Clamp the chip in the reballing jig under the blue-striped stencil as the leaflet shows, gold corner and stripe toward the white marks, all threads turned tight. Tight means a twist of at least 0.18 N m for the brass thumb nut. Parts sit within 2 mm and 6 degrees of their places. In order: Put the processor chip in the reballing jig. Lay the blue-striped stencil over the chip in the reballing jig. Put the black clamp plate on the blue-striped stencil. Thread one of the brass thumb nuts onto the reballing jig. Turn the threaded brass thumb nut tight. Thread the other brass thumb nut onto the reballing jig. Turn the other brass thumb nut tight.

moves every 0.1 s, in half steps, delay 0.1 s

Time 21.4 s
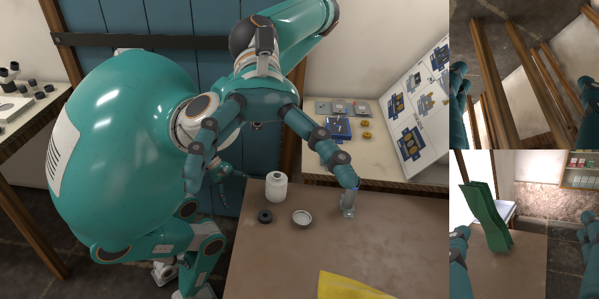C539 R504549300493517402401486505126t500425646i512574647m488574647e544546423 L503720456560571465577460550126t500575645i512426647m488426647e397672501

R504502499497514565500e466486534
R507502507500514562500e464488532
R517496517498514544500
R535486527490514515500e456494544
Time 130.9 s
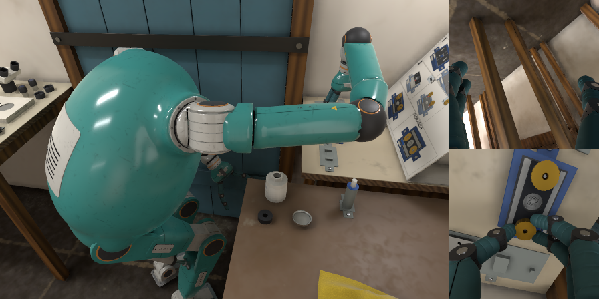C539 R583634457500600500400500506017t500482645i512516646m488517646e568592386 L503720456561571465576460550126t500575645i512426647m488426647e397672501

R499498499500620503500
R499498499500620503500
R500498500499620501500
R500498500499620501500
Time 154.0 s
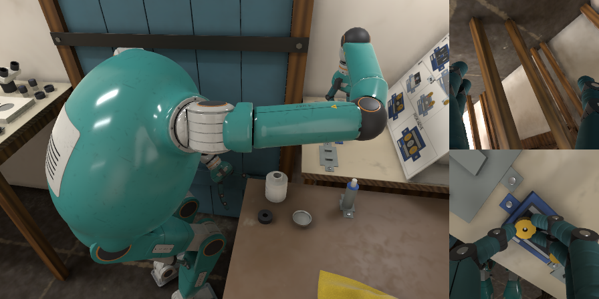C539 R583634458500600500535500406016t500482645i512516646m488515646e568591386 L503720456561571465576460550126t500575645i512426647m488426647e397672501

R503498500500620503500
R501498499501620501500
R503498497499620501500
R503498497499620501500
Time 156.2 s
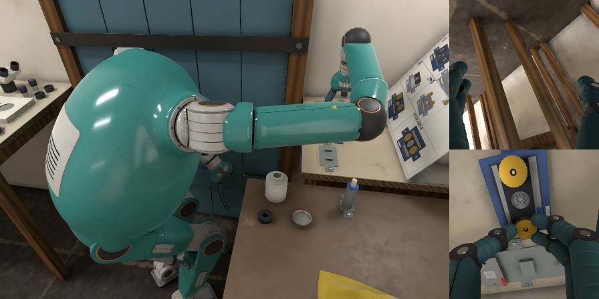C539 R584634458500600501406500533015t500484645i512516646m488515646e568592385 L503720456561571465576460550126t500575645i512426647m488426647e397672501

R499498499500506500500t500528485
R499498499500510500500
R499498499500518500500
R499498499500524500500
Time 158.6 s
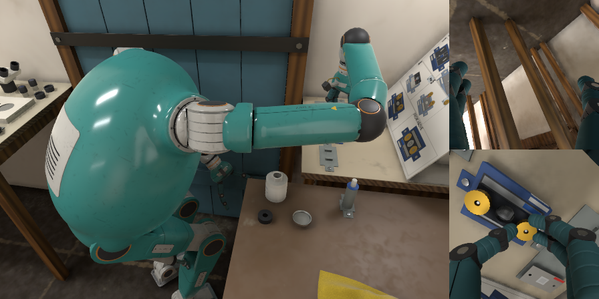C539 R583634457500600500456501590014t500484645i512513646m488517646e568592385 L503720456561571465576460550126t500575645i512426647m488426647e397672501

hold
R508496503t500521490i500487494m500480492
R510496504501504501500t500508497i500495498m500493498
Rt500499500i500501500m500501500
R510496504501504499500t500498500i500502500m500502500
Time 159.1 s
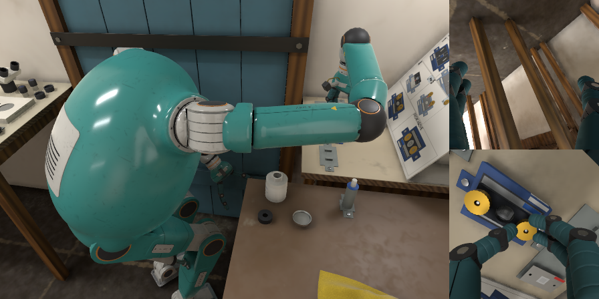C539 R583634457499600500457500590016t500483645i512514646m488518647e568592386 L503720456561571465576460550126t500575645i512426647m488426647e397672501

Rt500497500i500502500m500503500
Rt500497500i500501499m500504500
Rt500495500i500504499m500504500
Rt500497500i500505499
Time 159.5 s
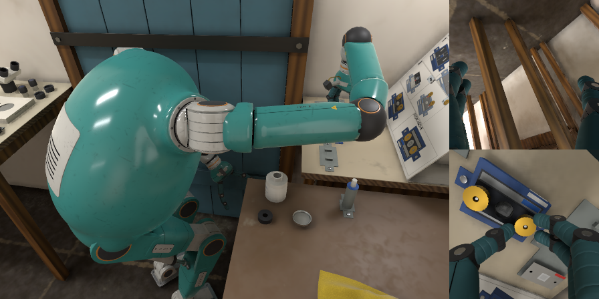C539 R584634457500600500458500591024t500479645i512519647m488521647e568592386 L503720456561571465576460550126t500575645i512426647m488426647e397672501

Rt500498500
R500492500t500493500i500508500m500506500
R499472499t500489501i500510501m500510500e500478500
R499456499503494497500e500466497
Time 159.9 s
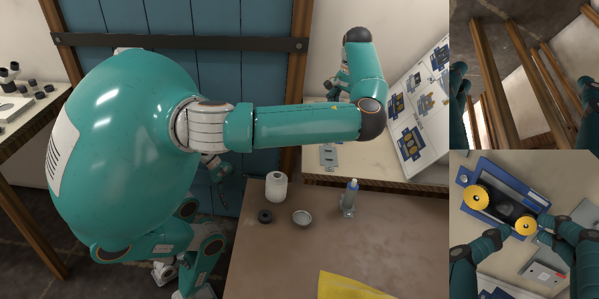C539 R584632457500600500458500591036t500473645i512526646m488526647e568590386 L503720456561571465576460550126t500575645i512426647m488426647e397672501

R499454499507484490500t500495500e499470484
R494458497510474482500
R493458496511468477500
R490460493511466477500
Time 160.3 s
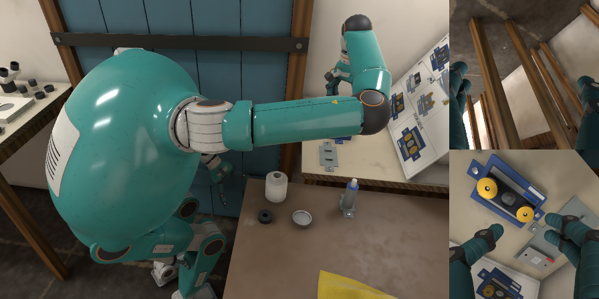C539 R584623457509599506446500584050t500466646i512532647m488533647e568585381 L503720456561571465576460550126t500575645i512426647m488426647e397672501

R489460491510466476500
R486460489509468475500
R483462489507468473500
R482464487506470475500
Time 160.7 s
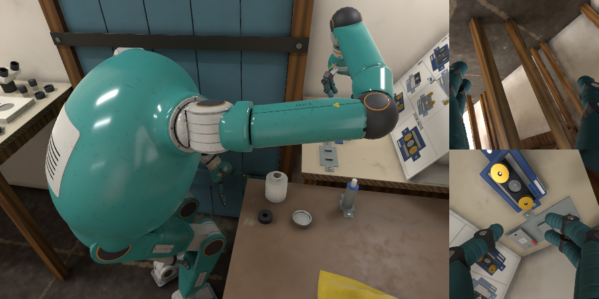C539 R581614455524595518427506568050t500466646i512533647m488533647e566581373 L503720456561571465576460550126t500575645i512426647m488426647e397672501

R482468487504472476500
R485472490503476477500
R489480491502482482500
R494488494501488490500
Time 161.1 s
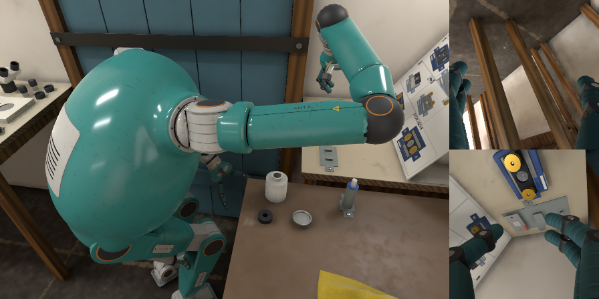C539 R578608453537589526417518553050t500466646i512533647m488533647e565579367 L503720456561571465576460550126t500575645i512426647m488426647e397672501

hold
hold
R500500500
hold
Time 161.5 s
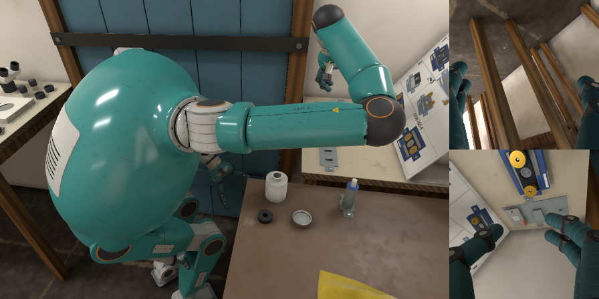C539 R578606452538588528416520550050t500466646i512533647m488533647e564579366 L503720456561571465576460550126t500575645i512426647m488426647e397672501

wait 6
R500500500499500499500
hold
hold
hold
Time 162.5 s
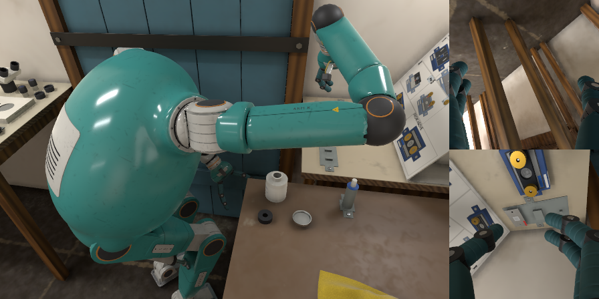C539 R578606452538588528416521550050t500466646i512533647m488533647e564579366 L503720456561571465576460550126t500575645i512426647m488426647e397672501

hold
hold
hold
hold
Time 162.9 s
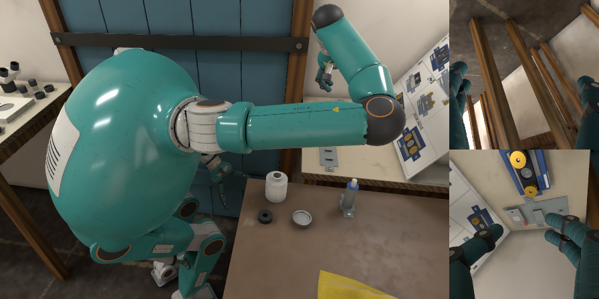C539 R578606452538588528416521550050t500466646i512533647m488533647e564579366 L503720456561571465576460550126t500575645i512426647m488426647e397672501

done
